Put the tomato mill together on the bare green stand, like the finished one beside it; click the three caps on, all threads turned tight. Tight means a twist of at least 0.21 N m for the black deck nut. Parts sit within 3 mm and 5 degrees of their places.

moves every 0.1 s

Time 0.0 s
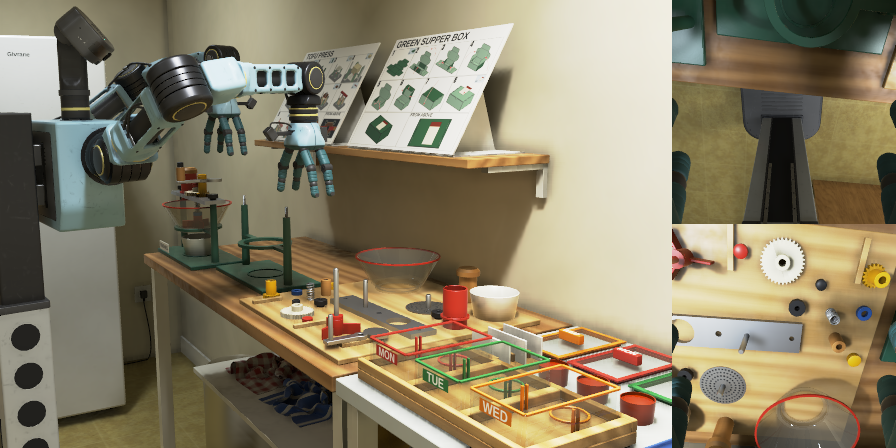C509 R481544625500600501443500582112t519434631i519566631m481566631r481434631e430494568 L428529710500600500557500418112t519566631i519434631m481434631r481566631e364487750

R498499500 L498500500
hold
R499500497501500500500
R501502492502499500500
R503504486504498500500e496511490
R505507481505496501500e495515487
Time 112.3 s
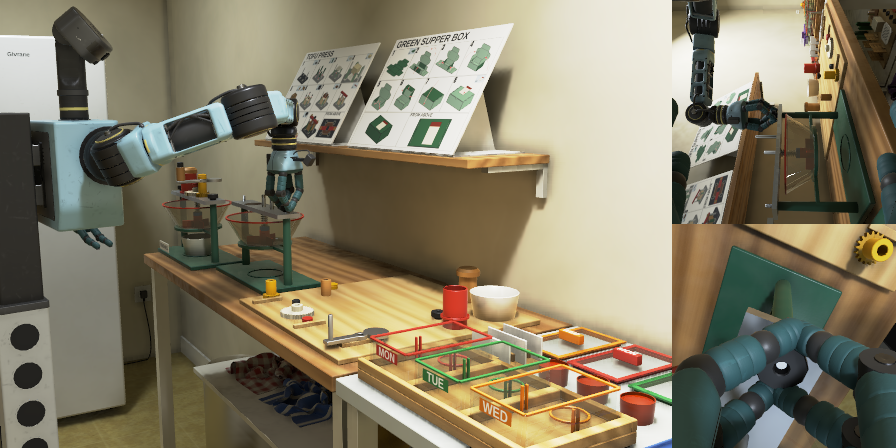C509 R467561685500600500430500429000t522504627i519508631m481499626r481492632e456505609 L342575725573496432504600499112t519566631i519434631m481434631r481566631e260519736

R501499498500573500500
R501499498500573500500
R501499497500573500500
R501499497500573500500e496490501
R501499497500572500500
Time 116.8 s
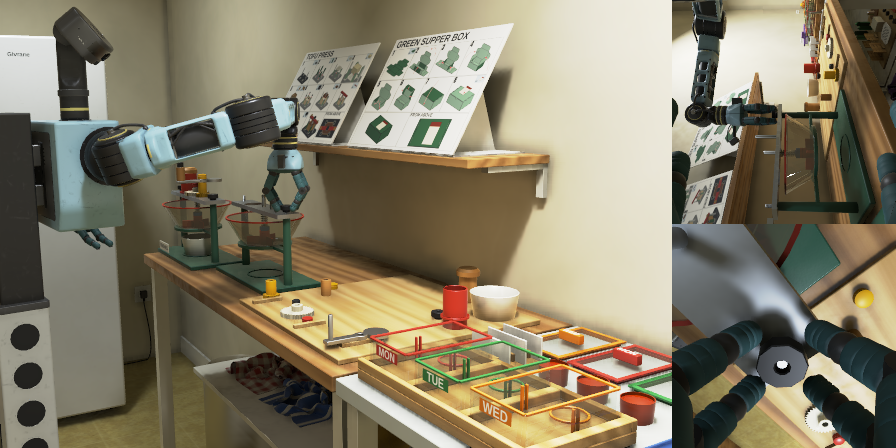C509 R468561685500600500600500495022t518480631i519519631m481519631r481481632e457510609 L343575725573496432504600499112t519566631i519434631m481434631r481566631e260519736

R499500499500431500500
R500500499500431500500e501503500
R500499499500430500500
R500499499500431500500
R499499499500434500500t500506500i500495500m500494500r500506500
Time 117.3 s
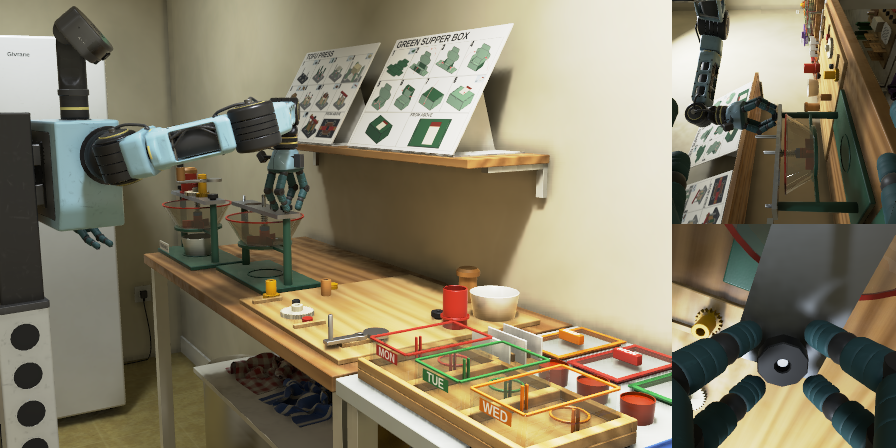C509 R468560685500600500555499583022t518481631i519519631m481519631r481481632e458512609 L343575725573496432504600499112t519566631i519434631m481434631r481566631e260519736

R499500499500454500500
R499500499500476500500t500506499i500495500m500494499r500506499
Rt500505499i500495500m500495499r500505499
Rt500503499i500497499r500505498
Rt500510496i500486494m500485494r500516493
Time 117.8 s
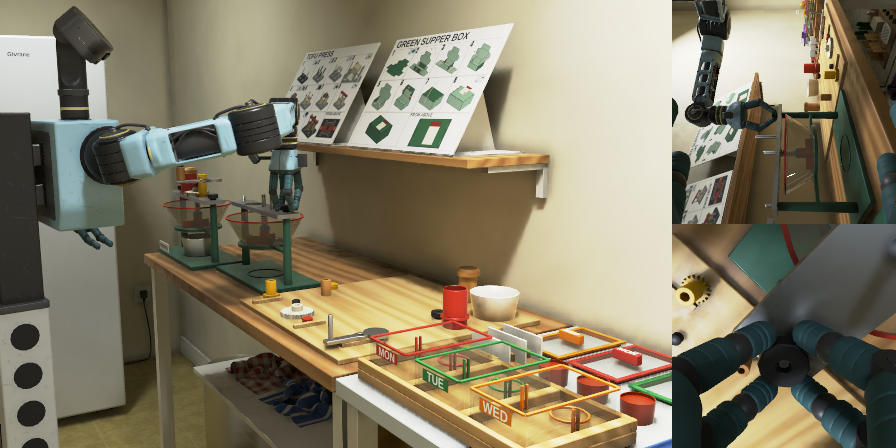C509 R467561685500600500527500596007t518489631i519512631m481511631r481489630e458513609 L343575725573496432504600499112t519566631i519434631m481434631r481566631e260519736

Rt500515493i500477488m500477488r500524488
R500499499t500511495i500483492m500483492r500517492
R500499499500504500500m500486493r500511495
R500498498500523500500t500508497i500487494m500488494e499495501
R500499498500545500500t500507497i500488495m500489495r500510495
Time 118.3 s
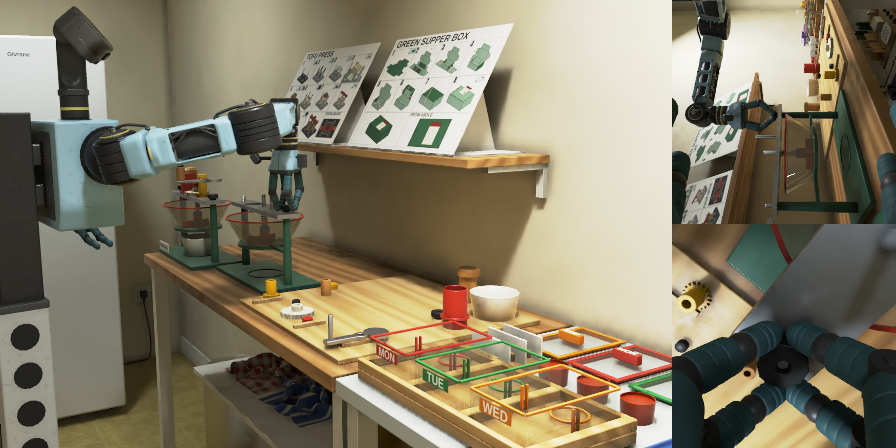C509 R468561685500600500541500591002t519491629i519509630m481507629r481495629e458513609 L343575725573496432504600499112t519566631i519434631m481434631r481566631e260518736

R500499498500561499500i500489495m500490495r500509495
R499499499500568499500i500488494m500489494r500510495
R499499499500569500500t499508497i500487494m500488494r500511495e499495502
R499499499501569500500t499509496i500486493m500487493r500512494
R499499499501569500500
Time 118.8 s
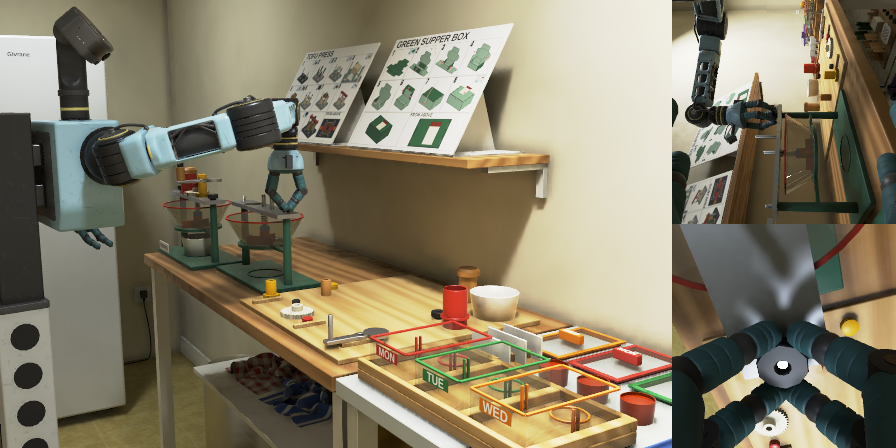C509 R468561685500600500599500515002t519491630i519509630m481507629r481495629e457511609 L343575725573497432504600499112t519566631i519434631m481434631r481566631e260519736

R500499499500570499500i500487494m500487494e498493500
R500499499500570500500
R500499499500570500500t500508497i501488495m500488495r500511495
R500499499500569500500
R500499499500569499500t499507497i501489495m500489495r500510495e498493500
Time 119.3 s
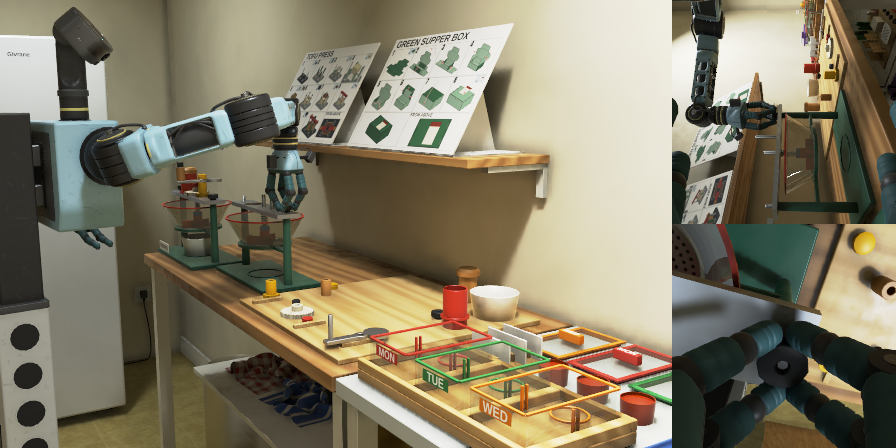C509 R467561685500600500563500422001t519492630i519509630m481507630r481494629e457509609 L343575725573496432504600499112t519566631i519434631m481434631r481566631e260519736

R500499499500569499500t499506498i501490496m500490495
R500499499500570499500t499505498i501492497m500492496r500508496
R500499499500570500500i501493497
R501499499500570500500t500504499i501494498m500494497r500506497e498493500
R501499499500569500500t500503499i501495498r500505498
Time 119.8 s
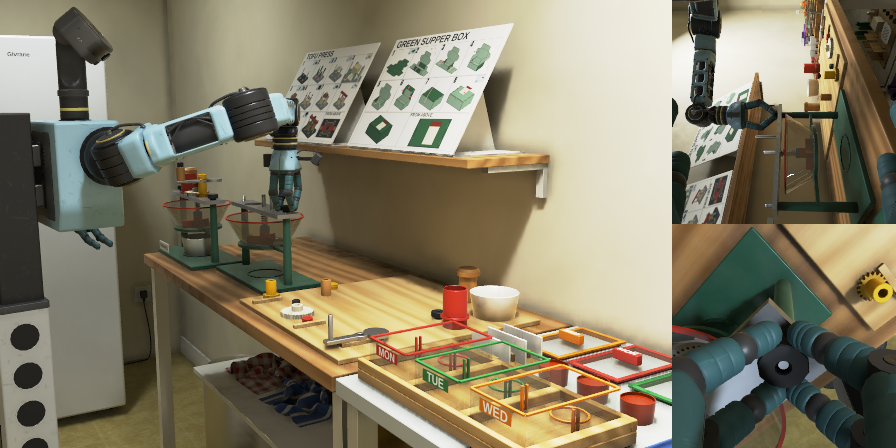C509 R467561685500600500465500406002t519491630i519510630m481508630r481494629e456506609 L343575725573496432504600499112t519566631i519434631m481434631r481566631e260519736

R501499499500569499500i501495498m500495498
R500500499500569499500t499502499i501496498m500496498r500504498
R500500498500570499500t499501500i501497499m500497499r500503499e497491500
R500500498501570500500i501498499m500497499r500502499
R500499498501569500500t500501500i501498499
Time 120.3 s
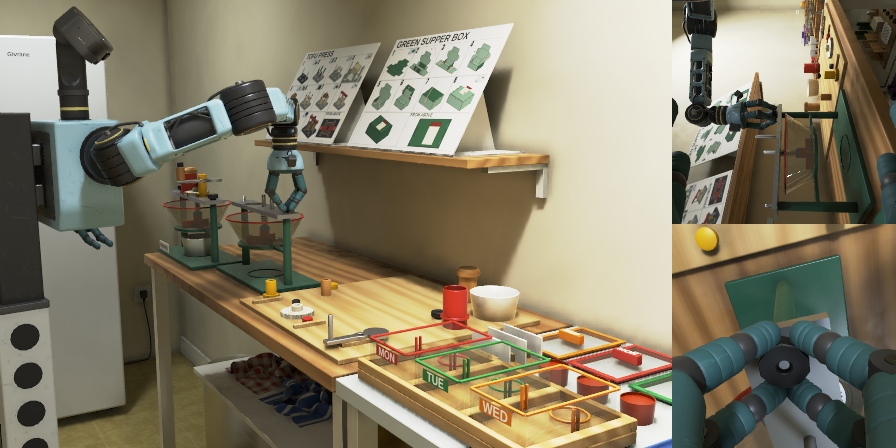C509 R467561685500600500401501483004t519491631i519511630m481508630r481494629e455503609 L343575725573496432504600499112t519566631i519434631m481434631r481566631e260519736

R500499498500569500500i501498500m500498499r500501500
R500500498500569500500t500501500i501499500r501500500e496490502
R500500498500570500500t499500500m500499500r500499501
R500500498500570500500i500499500
R500500498500570500500m501500500r500498501
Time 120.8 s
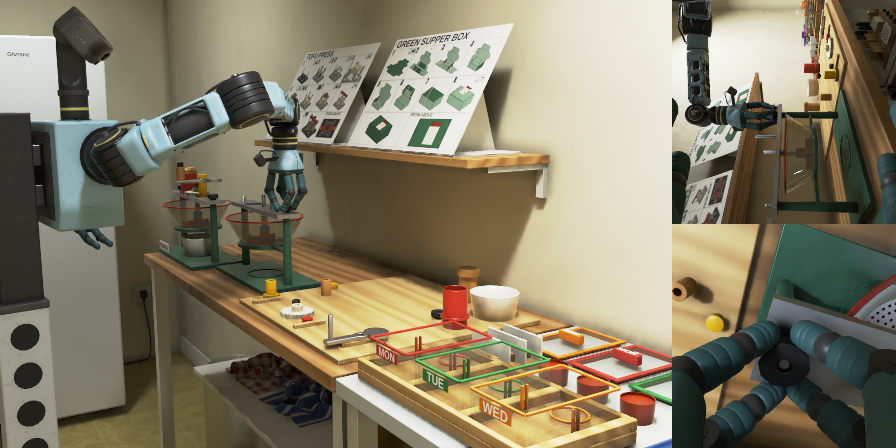C509 R468561685500600500435500576005t518490631i519511631m481509630r481494630e454499609 L343575725573496432504600499112t519566631i519434631m481434631r481566631e260519736

R500500499500565500500i501500500
R500500498501546500500r500499500
R500500498501524500500t500499500i500501500m500501500
Rt500497500i500503500m500503500r500497500
Rt500494500i500506500m500505500r500494500
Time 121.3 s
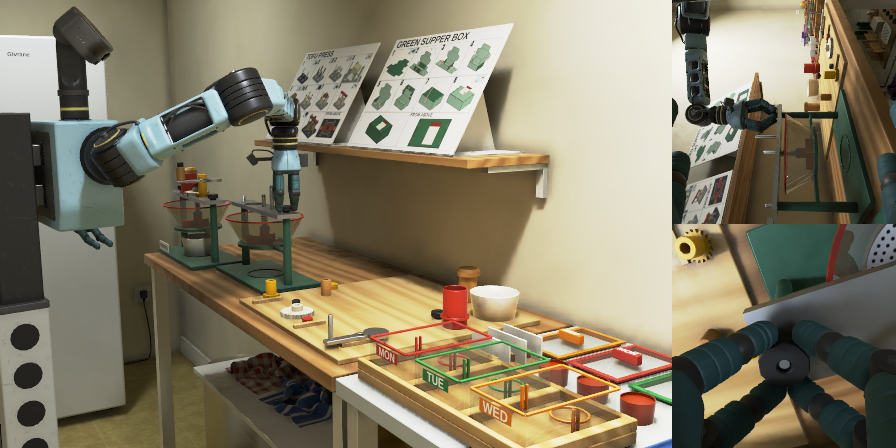C509 R468561685500600500481500598008t518488631i519513631m481511630r481493629e453498609 L343575725573496432504600499112t519566631i519434631m481434631r481566631e260519736

Rt500490500i500510500m500510500r500487501
Ri500509500m500508501r500485502
Rt500496500i500503500
Ri500499500r500496501
Rt500501500r500501500
hold
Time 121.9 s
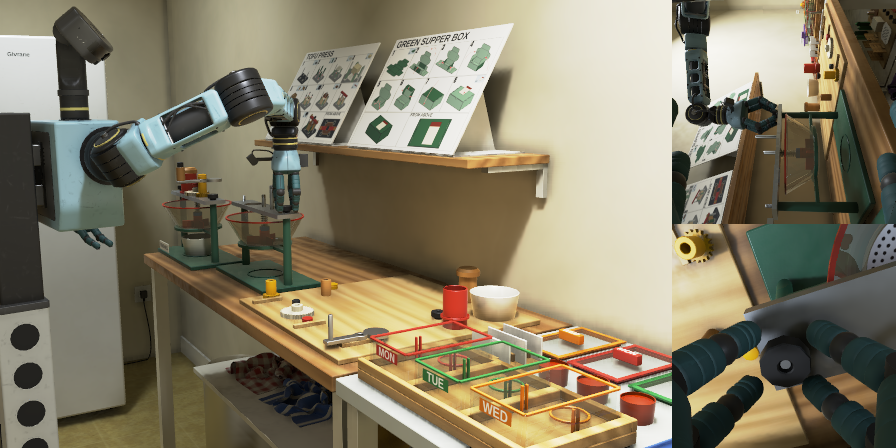C509 R468561685500600501481500598023t518480631i519520631m481519631r481480631e453498609 L343575725573496432504600499112t519566631i519434631m481434631r481566631e260519736

Rr500501500
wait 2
R499499499500477500500
R499500499500454500500
R500500499500437500500e503506500
R500500499500432499500
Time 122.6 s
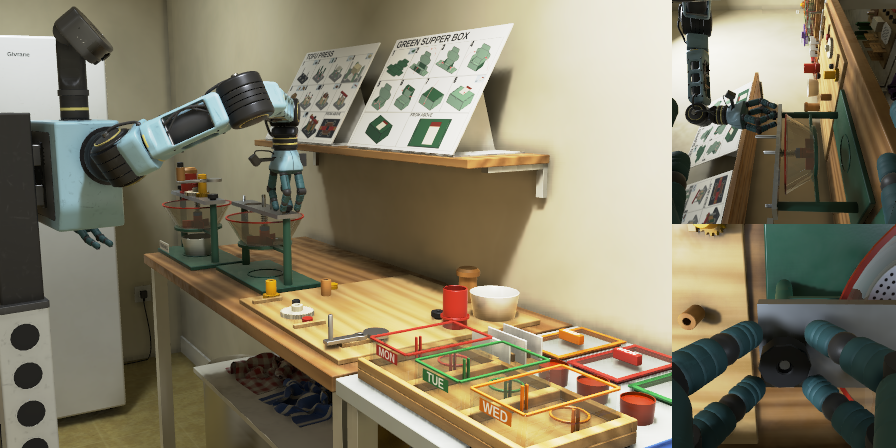C509 R468561685500600501442500582022t518481631i519519631m481519631r481481631e454499609 L343575725573496432504600499112t519566631i519434631m481434631r481566631e260519736

R499499499500431500500
R499499499500431500500
R499499499500431500500
R500500499500431500500e502506500
R500500499500430500500
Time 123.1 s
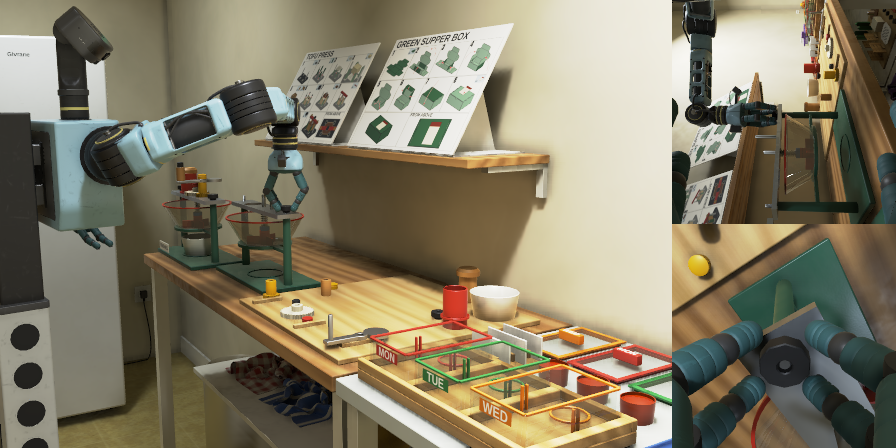C509 R468561685500600500400500492022t518481631i519519631m481519631r481481631e455503609 L343575725573496432504600499112t519566631i519434631m481434631r481566631e260519736

R500500499500430500500
R499499499500430500500
R499500499500431500500
R499499499500431500500e502506500
R499500498500431500500
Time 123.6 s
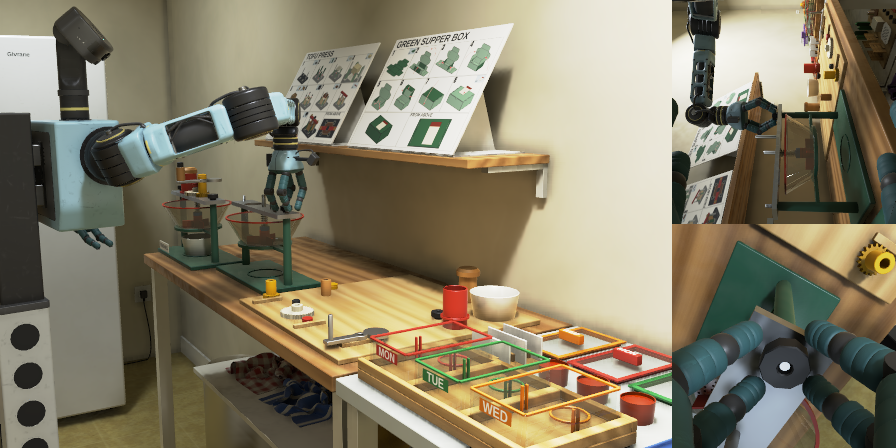C509 R468561685500600500456500410022t518481631i519519631m481519631r481481631e456506609 L343575725573496432504600499112t519566631i519434631m481434631r481566631e260519736

R500500499500431500500
R500500499500431500500e501504499
R500500499500431500500
R499499499501430500500
R499499499500430500500
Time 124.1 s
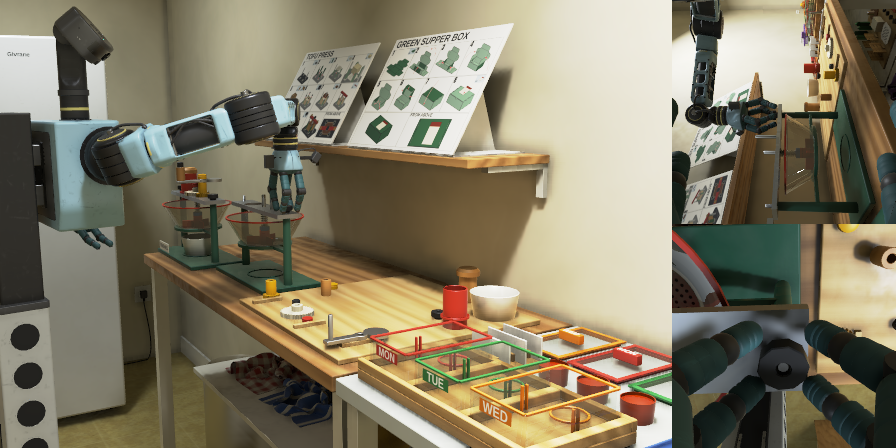C509 R468561685500600500555500417022t518481631i519519631m481519631r481481631e457508609 L343575725573496432504600499112t519566631i519434631m481434631r481566631e260519736

R499500498500431500500
R500500498500431500500e501503500
R500500498500431501500
R500499499500431501500
R499499499500431500500
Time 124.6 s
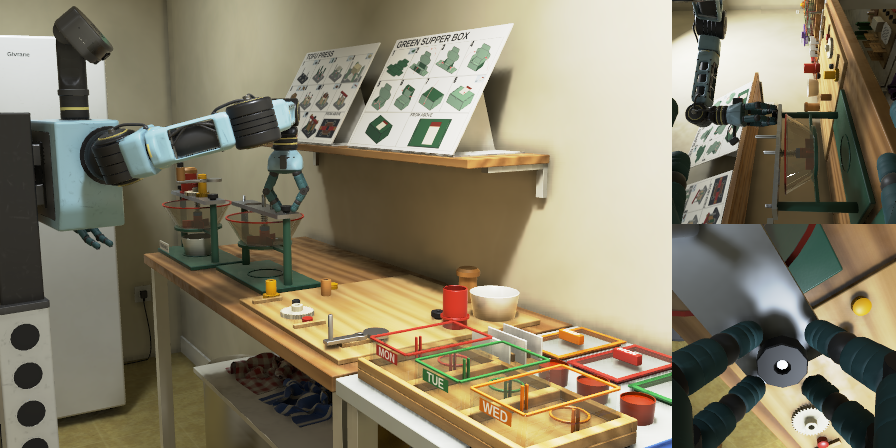C509 R468561685500600500600500505022t518481631i519519631m481519631r481481631e457510609 L343575725573496432504600499112t519566631i519434631m481434631r481566631e260519736

R499500499500431500500
R499500499500430500500e501504502
R500500499500430500500
R500499499500434500500t500504500i500495500m500494500r500505500
R500499499500454500500
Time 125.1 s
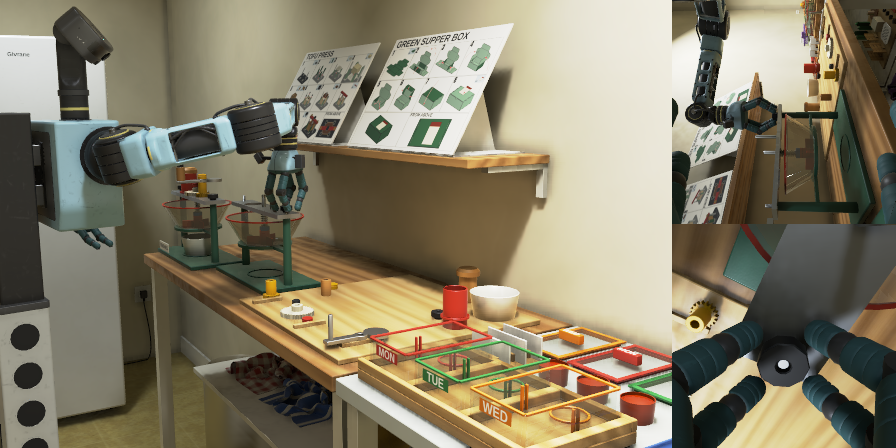C509 R468561685501600500547499588020t518482631i519518631m481518631r481481631e458513609 L343575725573496432504600499112t519566631i519434631m481434631r481566631e260519736

R500500499500476500500t500505500i500495500m500494500r500505500
Rt500505500i500495500m500495500r500505500
R499500499t500505500i500496500r500505500
Rt500508497i500487495m500486494r500513495
Rt500512494i500481490m500480489r500519490
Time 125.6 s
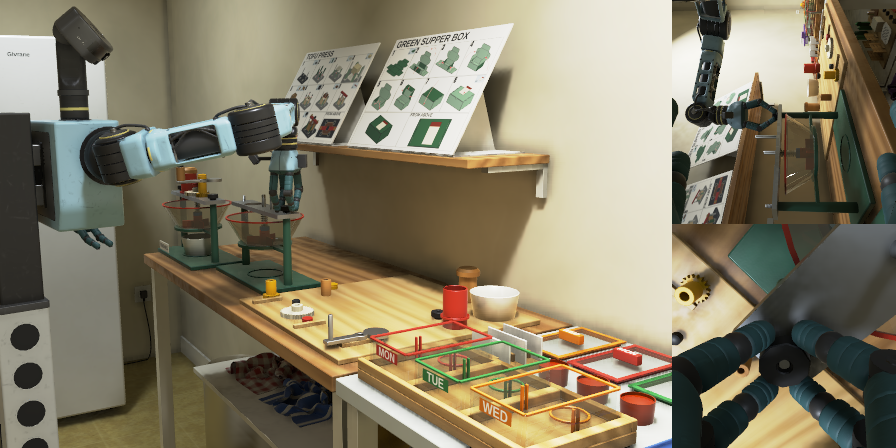C509 R468561685501600500527499596006t519489631i519511631m481509631r481490630e458513609 L343575725573496432504600499112t519566631i519434631m481434631r481566631e260519736

Rt500512495i500482491m500482491r500517492
R500499499500504500500i500485493m500486493r500514493
R500498498500523500500i500485493e499495501
R500498498500545500500t500506497i500488494m500490495r500511495
R500498498500562500500t500505498i500490496m500492496r500509496
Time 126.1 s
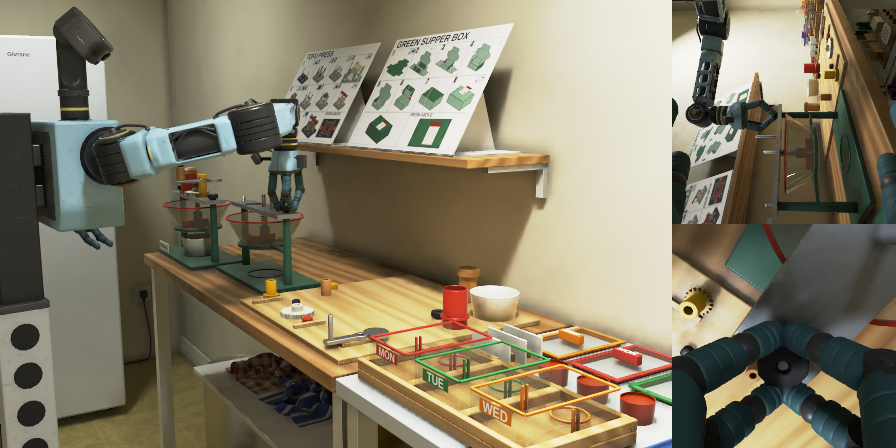C509 R468561685500600500548500588000t519493629i519506629m481504628r481495628e458512609 L343575725573496432504600499112t519566631i519434631m481434631r481566631e260519736

R499499498500568499500t499504498i500491496m500493497r500507497
R499499499500569499500t499504499i500492497m500494497r500507497e499495500
R499499499500569499500t499503499i500494497m500496498r500505498
R499499499501569500500t500502500i500496499m500497499r500503499
R500499499501570500500t500501500i500498499m500499500r500502500e498493499
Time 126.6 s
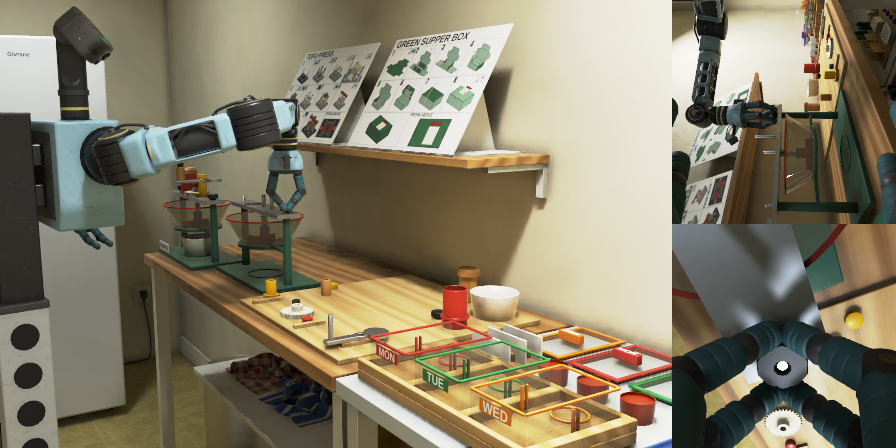C509 R468561685500600499600500505000t519492630i519506629m481505629r481494629e457511609 L343575725573496432504600499112t519566631i519434631m481434631r481566631e260519736

R500499499501570500500t499500500i500499500m500501500r500501500
R500499499500570500500i500499500m500501500r500499500
R500500499500569500500t499500500i500501500m500501500
R500500499500569499500m500501500r500499500
R500500499500569499500i500501500m500502501r500498501e498493500
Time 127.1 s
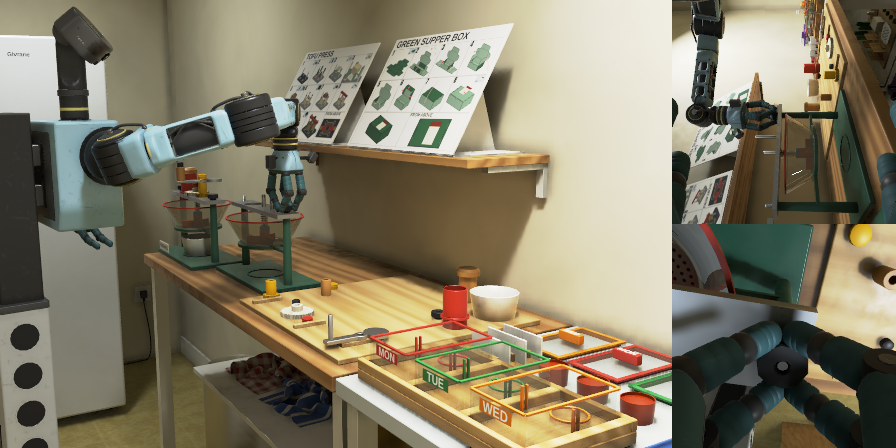C509 R467561685500600500555500416000t519491630i519507630m481507629r481493629e457509609 L343575725573496432504600499112t519566631i519434631m481434631r481566631e260519736

R500500499500570499500
R500500499500570500500t500499501i500501501
R500500499500570500500m500502501
R500500499500569500500e498493500
R500500499500569499500i500501500
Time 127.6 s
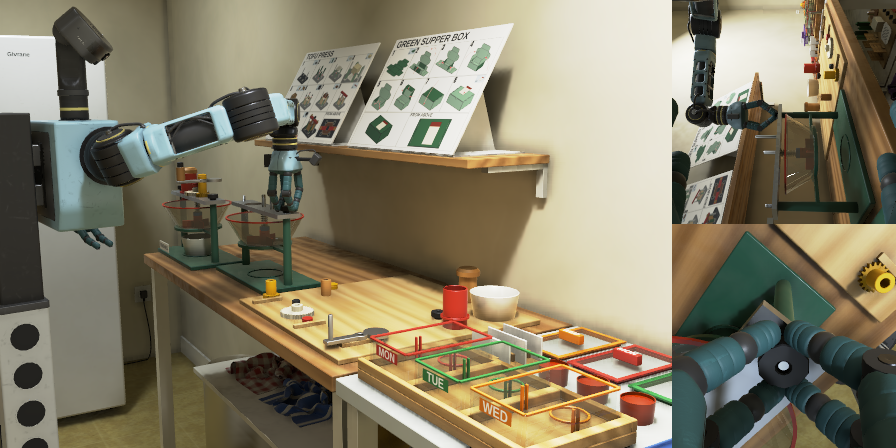C509 R467561685500600500455500411001t519491631i519508631m481508630r481493630e456506609 L343575725573496432504600499112t519566631i519434631m481434631r481566631e260519736

R500500499500569499500r500498501
R500500499500569500500
R500500498501569500500e497492500
R500500498501570500500
R500500498500570500500
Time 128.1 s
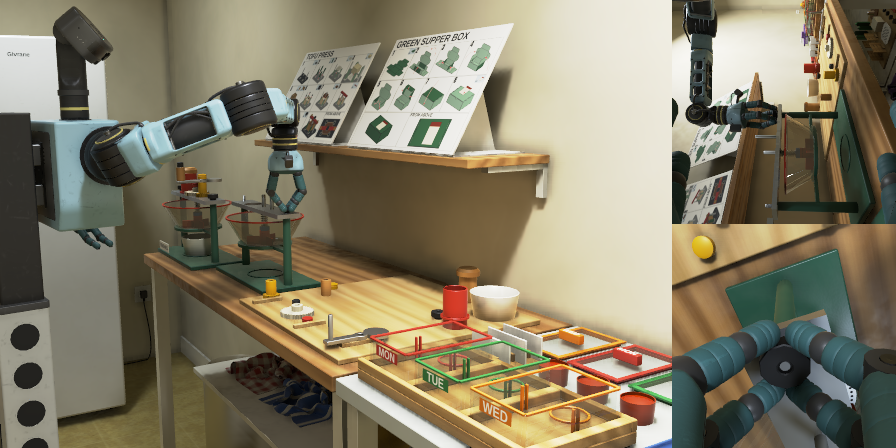C509 R468561685500600501400500493002t519490631i519509630m481509630r481493630e455503609 L343575725573496432504600499112t519566631i519434631m481434631r481566631e260519736

R500500499500570500500
R500500499500569500500e497492502
R500500499500569500500
R500500499500569500500
R500500499500566500500i500501500
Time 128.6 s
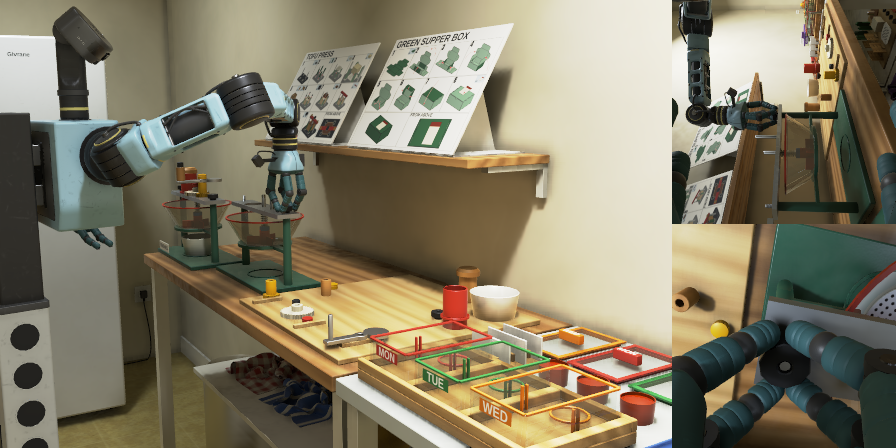C509 R468561685500600500443500582002t519490631i519509630m481509630r481492630e454499610 L343575725573496432504600499112t519566631i519434631m481434631r481566631e260519736

R500500499500547500500t500498500i500503501m500503501r500496501e496492501
Rt500494500i500507501m500507501r500492501
Rt500491500i500510501m500510501r500489501
Ri500510501m500509500
Ri500508500m500505500r500495500
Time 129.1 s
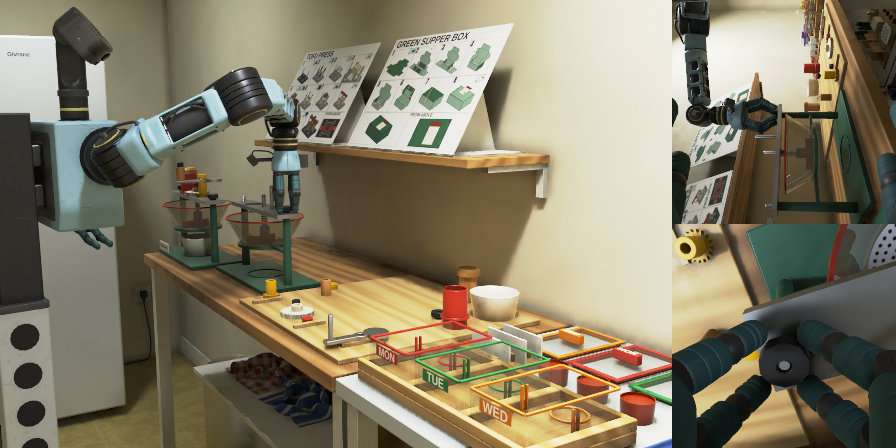C509 R468561685500600500481500598018t519482631i519517631m481517631r481483631e453498610 L343575725573496432504600499112t519566631i519434631m481434631r481566631e260519736

Ri500503500
hold
hold
Ri500499500
hold
hold
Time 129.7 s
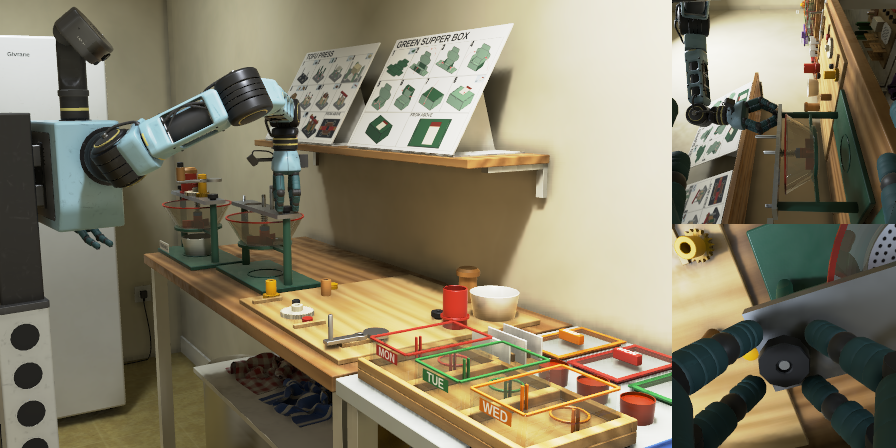C509 R468561685500600500481500598022t519481631i519519631m481519631r481481631e453497610 L343575725573496432504600499112t519566631i519434631m481434631r481566631e260519736

R499500499500477500500
R499499499500454500500
R499500499500437500500
R500500498500432500500
R500500498500431500500
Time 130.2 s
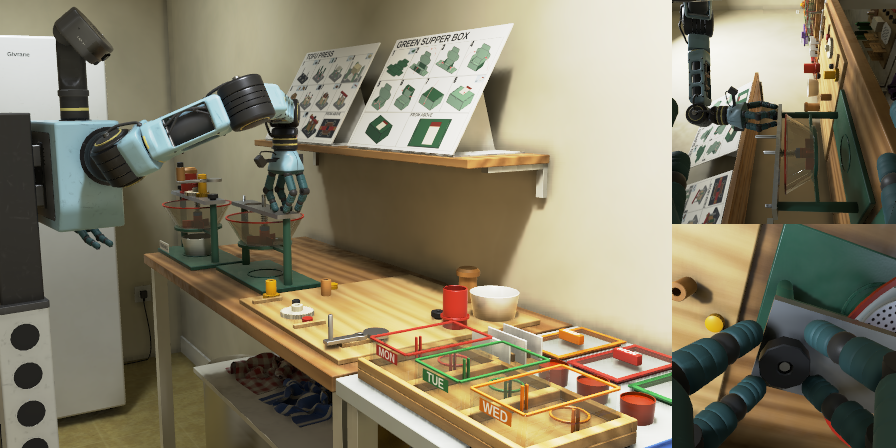C509 R468561685500600500420500560022t519481631i519519631m481519631r481481631e454500609 L343575725573496432504600499112t519566631i519434631m481434631r481566631e260519736

R500499499500431500500e503507499
R499499499500431500500
R499499499500431500500
R499500499500431500500e502506499
R500500499500431500500
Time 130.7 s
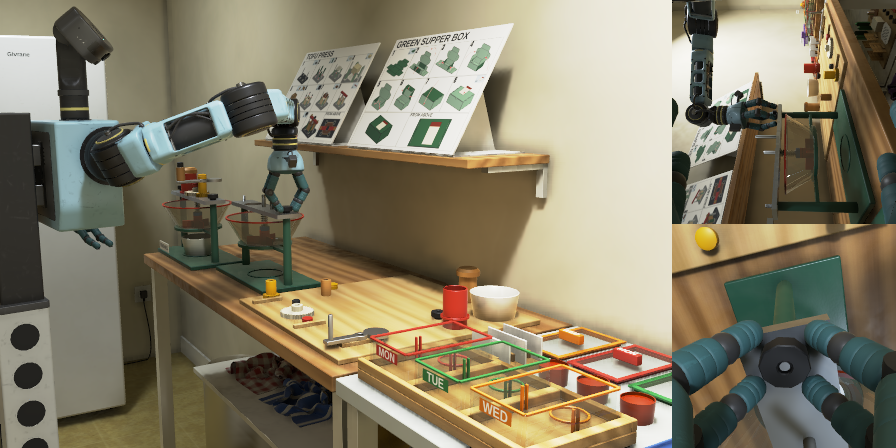C509 R468561685500600500407500462022t519481631i519519631m481519631r481481631e455504609 L343575725573496432504600499112t519566631i519434631m481434631r481566631e260519736

R500500499500430500500
R500500499500430500500
R499500499500430500500e502505500
R499500498500431500500
R499499499500431500500
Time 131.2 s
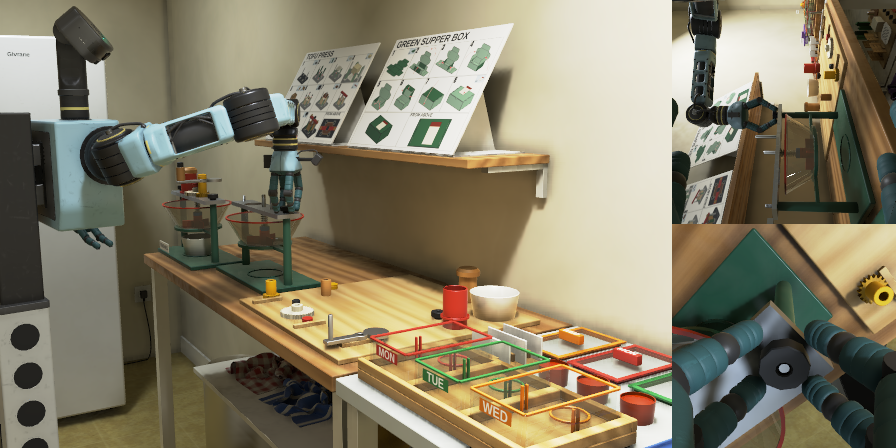C509 R468561685500600500486500401022t519481631i519519631m481519631r481481631e456506609 L343575725573496432504600499112t519566631i519434631m481434631r481566631e260518736

R500499499500431500500
R500499499500431500500
R500500498500431500500e501504500
R499500498500431500500
R499500499500431500500
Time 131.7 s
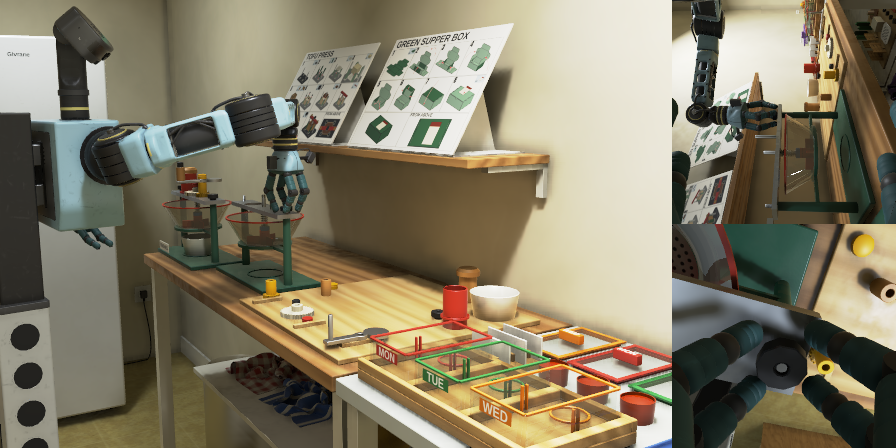C509 R468561685501600500578500437022t519481631i519519631m481519631r481481631e457509609 L343575725573496432504600499112t519566631i519434631m481434631r481566631e260519736

R499499499500431500500
R500500499500430501500
R500499499500430501500e501504501
R500500499500431500500
R499500499500431500500
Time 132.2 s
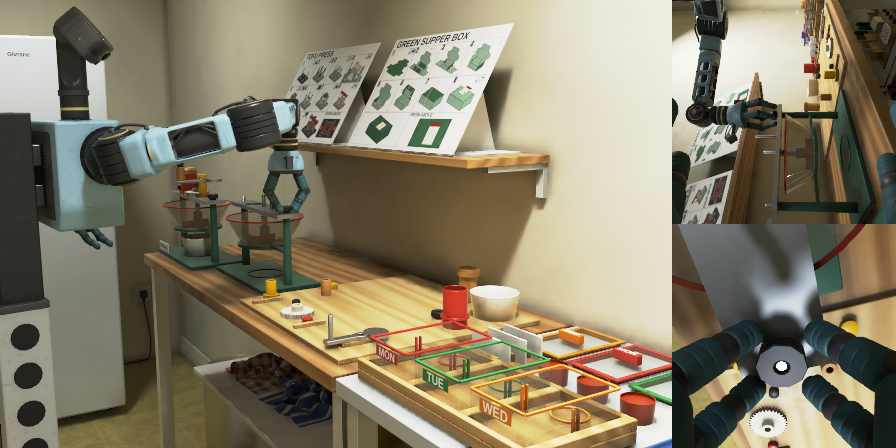C509 R468561685500600500594500535022t519481631i519519631m481519631r481481631e458511609 L343575725573496432504600499112t519566631i519434631m481434631r481566631e260519736

R499500499500431500500
R499500499499431500500e501503502
R500499499500434500500t500505500i500495500m500495500r500506500
R500499499500453500500
Rt500505500i500495500m500495500
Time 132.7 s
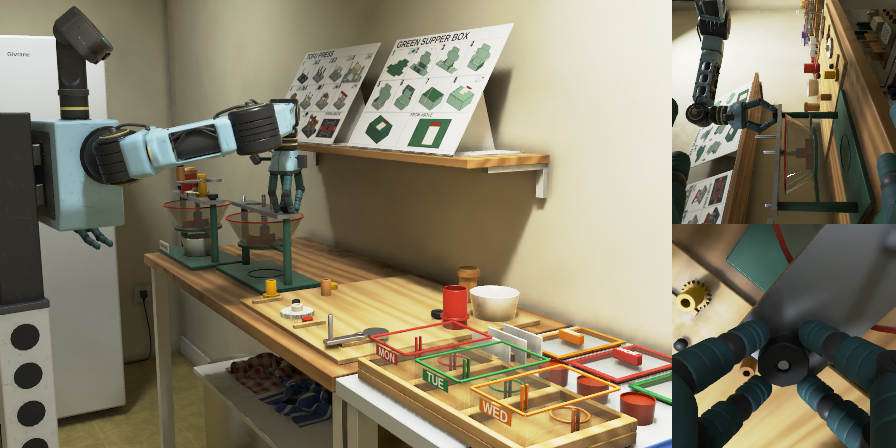C509 R468561685501600500530500595014t519485631i519515631m481515631r481485631e458513609 L343575725573496432504600499112t519566631i519434631m481434631r481566631e260518736

Rt500505500i500495500m500495500r500505500
R499500499t500508497i500488495m500488495r500512495
R499500499500500500500t500517492i500475487m500475487r500525487
R499500499500504500500t500511494i500484492m500485492r500515492
R500499499500523500500t500507497i500489495m500492496r500509495
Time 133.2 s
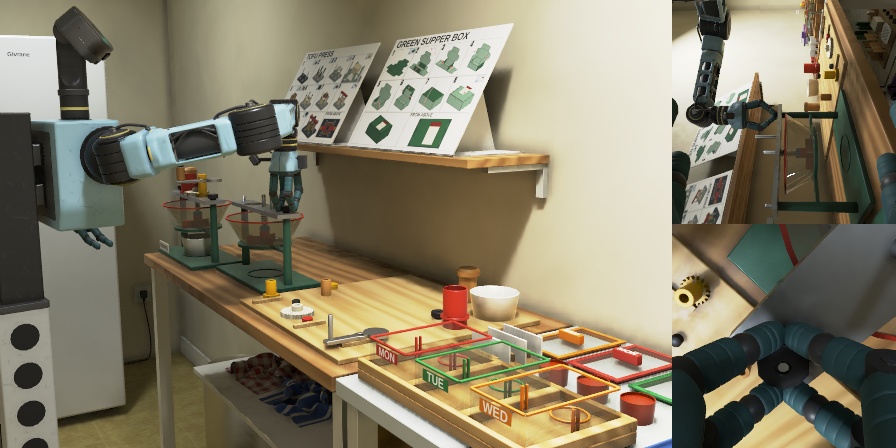C509 R468562685500600500530500595000t519493628i519507629m481506628r481494629e458513609 L343575725573496432504600499112t519566631i519434631m481434631r481566631e260519736

R500498499500545500500t499503499i500492496m500493497r500508496e499496500
R500499498500561500500t499504499i500490496m500492497r500509496
R500499498500568499500t499506498i500488495m500490496r500512495
R500499499500569499500t500508497i500487494m500488494r500513494e498493499
R499499499501570499500i500486493m500487493r500514493
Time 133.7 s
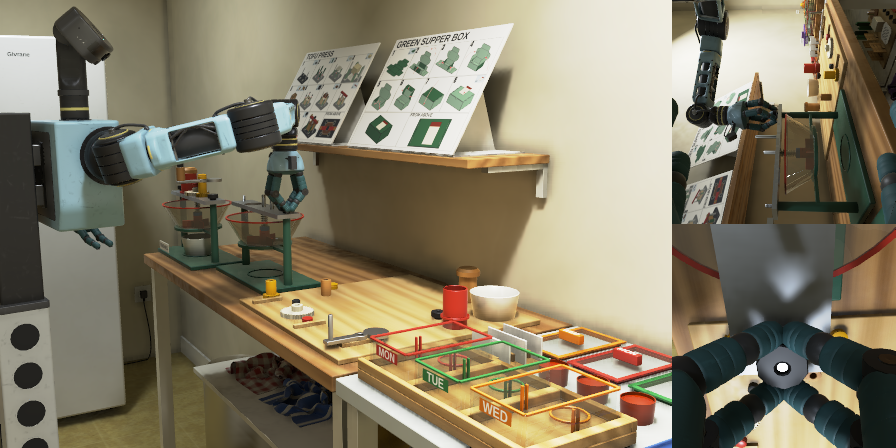C509 R468562685501600499594500535000t519493629i519506629m481506629r481494629e458512609 L343575725573496432504600499112t519566631i519434631m481434631r481566631e260519736

R499499499501570500500t500507497i500489494m500489495r500512494
R499499499501570500500t499504498i500492496m500492496r500509496
R499499499500569500500t499502500i500495498m500494499r500506498
R499499499500569499500t499501500i500497499m500497499r500504499e498492499
R500499499500569499500t499500500i500498499m500498499r500503499
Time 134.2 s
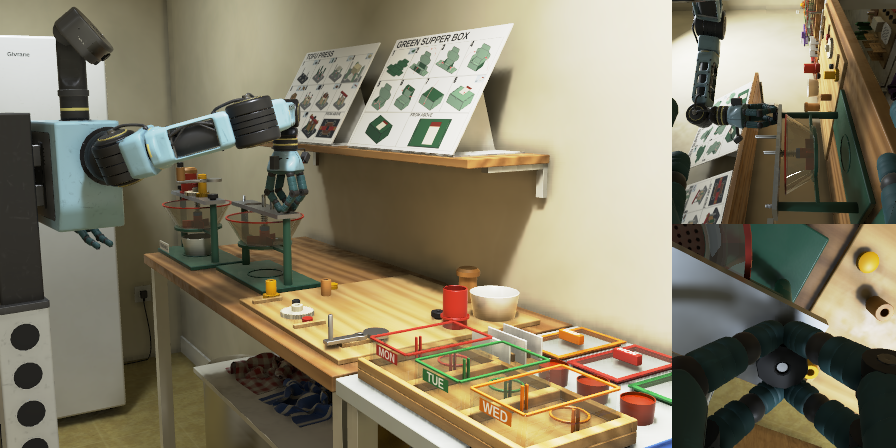C509 R468561685500600500578500437000t519493630i519507630m481506629r481493630e457510609 L343575725573496432504600499112t519566631i519434631m481434631r481566631e260519736

R500500499501569499500i500499500m500499500r500501500
R500500499501570500500t499499500i500499500m500500501
R500500499501570500500t500499501i500501500m500500501r500499500
R500500499500570500500m500501500e498493501
R500500500500569500500i500501500m500501500
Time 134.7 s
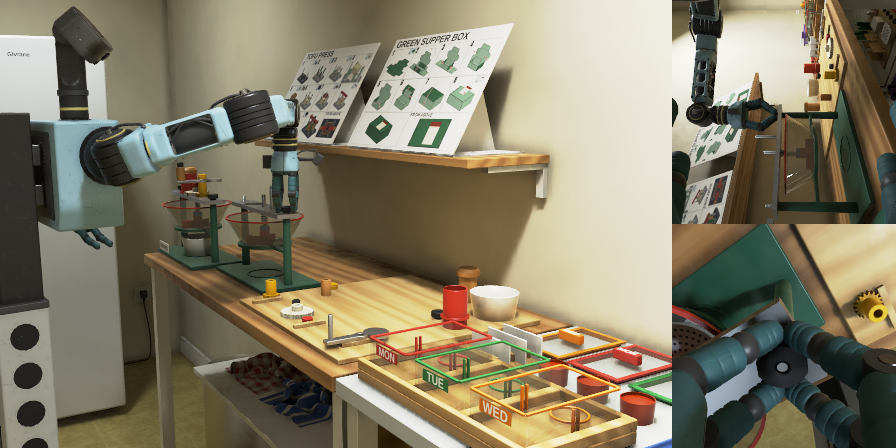C509 R467561685500600500485500401000t519492630i519508630m481508630r481493630e456507609 L343575725573496432504600499112t519566631i519434631m481434631r481566631e260519736

R501500500500569500500t499499500r500498500
R501500499500569499500r500498501
R500500499500570499500i500501500e497491501
R500500499500570500500t500498501
R500500499500570500500m500501501
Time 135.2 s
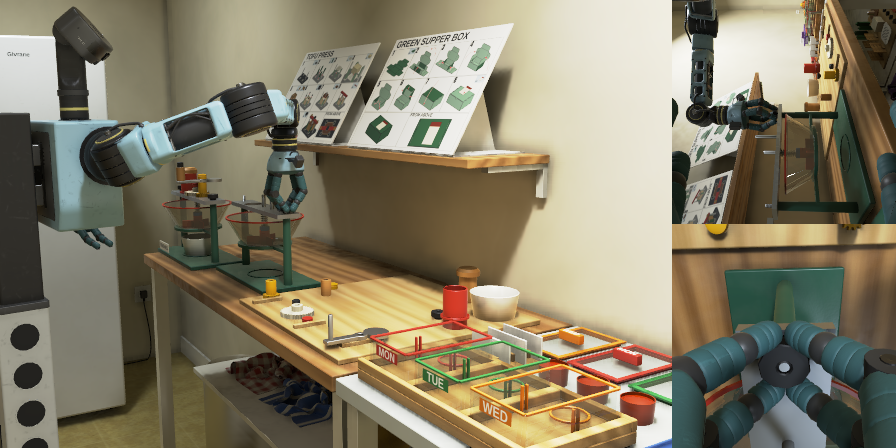C509 R467561685500600501407500463001t519491630i519508630m481509630r481493630e455504609 L343575725573496432504600499112t519566631i519434631m481434631r481566631e260519736

R500500499500569500500
R500500499500569500500
R500500499500569500500e497492501
R500500499500569500500
R499500499500570500500
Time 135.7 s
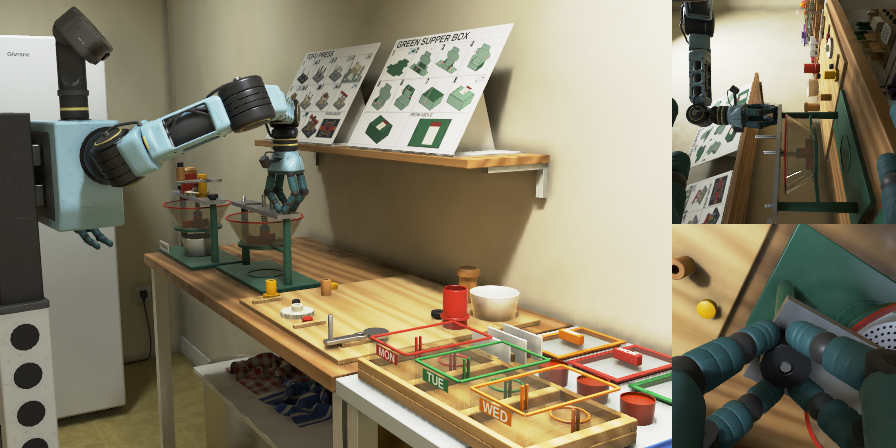C509 R468562685500600500421500561002t519490631i519509630m481510631r481492630e454501609 L343575725573496432504600499112t519566631i519434631m481434631r481566631e260519736

R499500499500570500500
R500500499500566500500i500501501e496490501
R500500499500546500500t500498500i500503501m500502500r500496501
R500500499500524500500t500494500i500507501m500506500r500492501
Rt500491500i500510501m500509500r500490501
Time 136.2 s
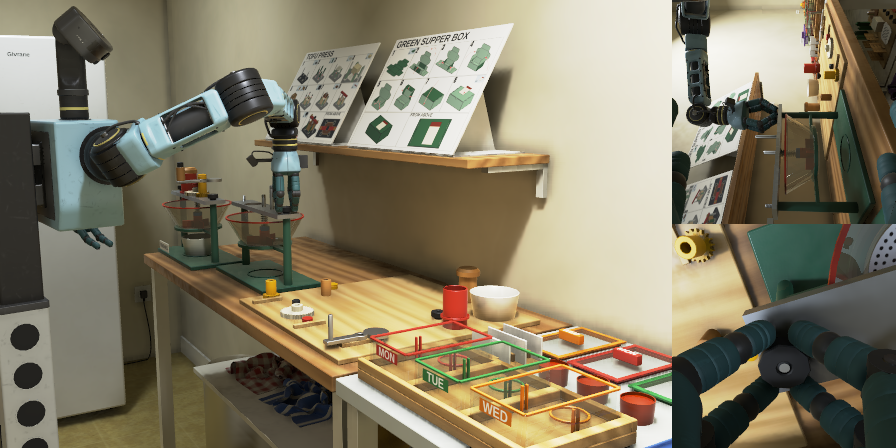C509 R468562685500600500480500598009t519486631i519512631m481513631r481487631e453498610 L343575725573496432504600499112t519566631i519434631m481434631r481566631e260519736

Ri500510500m500508500r500491500
Ri500507500r500495500
Ri500503500
hold
hold
hold
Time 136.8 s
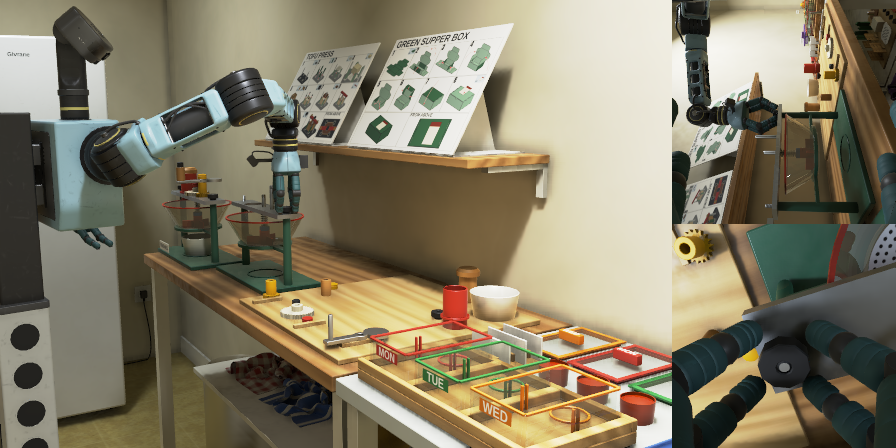C509 R468562685500600500481500598023t519481631i519520631m481519631r481481631e453498610 L343575725573496432504600499112t519566631i519434631m481434631r481566631e260519736

R499499499500477500500i500499500
R499499499500453500500
R500499499500435500500
R500500498500431500500
R500500498500430500500
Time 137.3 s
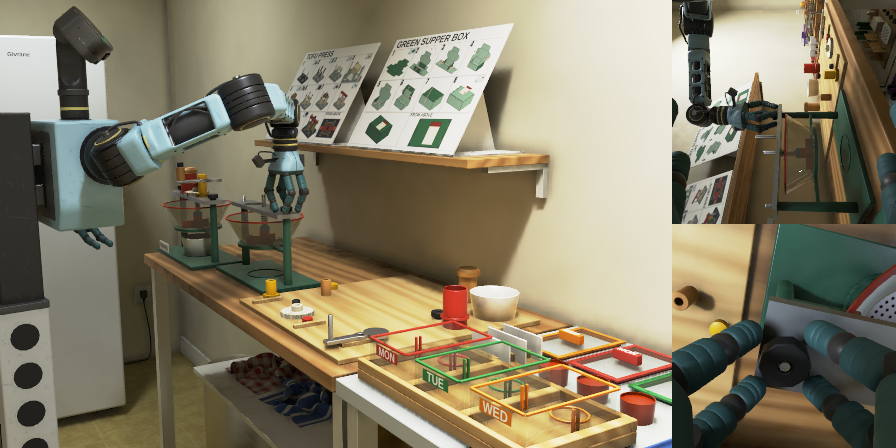C509 R468561685500600500426500567022t519481631i519519631m481519631r481481631e454501609 L343575725573496432504600499112t519566631i519434631m481434631r481566631e260519736

R499500499500430500500e502506499
R499499499500429500500
R499499499500429500500
R499499499500429500500
R500500499500430500500
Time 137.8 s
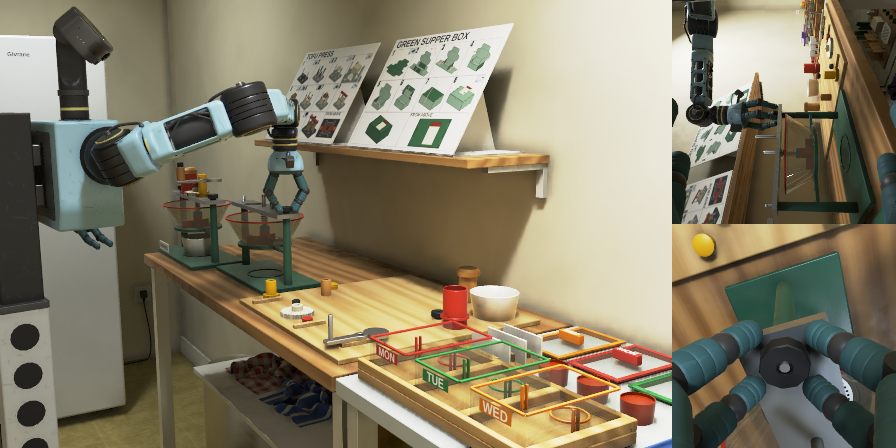C509 R468561685500600500405500469022t519481631i519519631m481519631r481481631e455504609 L343575725573496432504600499112t519566631i519434631m481434631r481566631e260519736

R500500499500430500500e502505500
R500500499500430500500
R499499499500429500500
R499499499500429500500
R499499498500429500500
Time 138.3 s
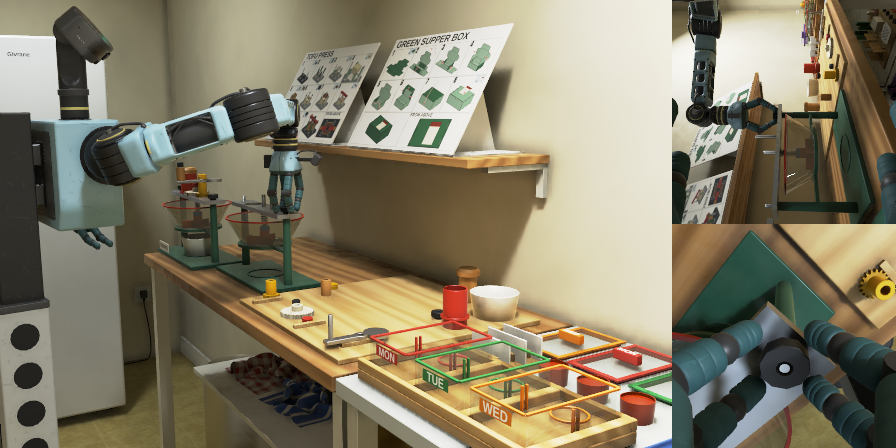C509 R468561685500600500480500402022t519481631i519519631m481519631r481481631e456507609 L343575725573496432504600499112t519566631i519434631m481434631r481566631e260518736

R500500498500430500500e501504500
R500500498500430500500
R500500499500429500500
R499499499500429500500
R499499499500429500500
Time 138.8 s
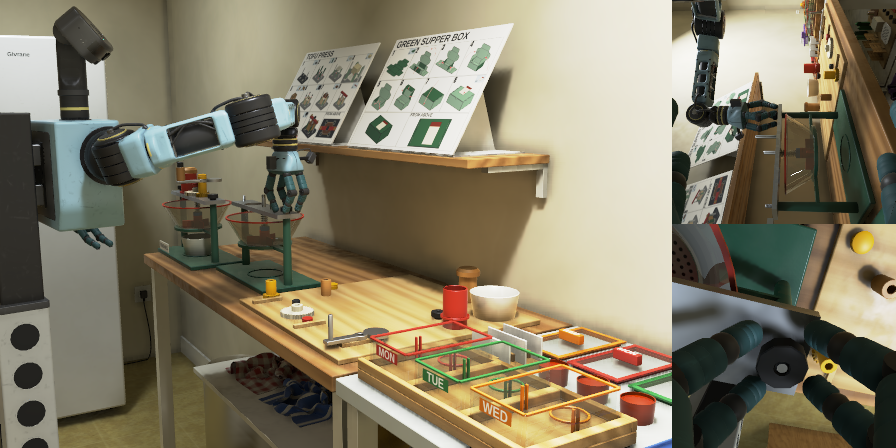C509 R468561685500600500576500435022t519481631i519519631m481519631r481481631e457509609 L343575725573496432504600499112t519566631i519434631m481434631r481566631e260519736

R499500499500430500500e501503501
R500500499500430500500
R500499499500430500500
R500499499499433500500t500505500i500495500m500495500r500505500
R499499499500453500500
